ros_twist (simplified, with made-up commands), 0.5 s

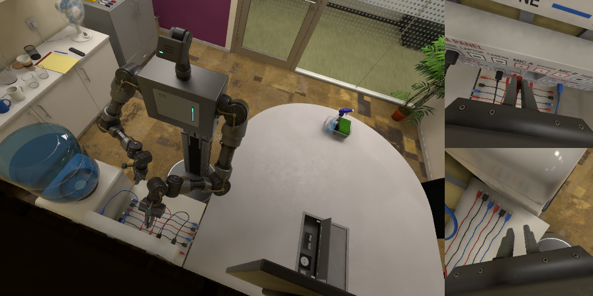R 369 -197 895, 37 -22 -90, -70 -71 -11, 21. L 580 38 1058, 62 -1 -79, -1 -100 1, 11. Base. Camera 702 331 2128, -52 -8 -85, -33 94 11

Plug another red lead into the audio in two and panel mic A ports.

right_twist: {linear: {x: 0.003, y: -0.001, z: 0.000}, angular: {x: 0.00, y: 0.00, z: 0.00}}
right_gripper: {position: 0.021}
left_twist: {linear: {x: 0.008, y: 0.000, z: -0.002}, angular: {x: 0.00, y: 0.00, z: 0.00}}
left_gripper: {position: 0.000}
cmd_vel: {linear: {x: 0.000, y: 0.000}, angular: {z: 0.000}}
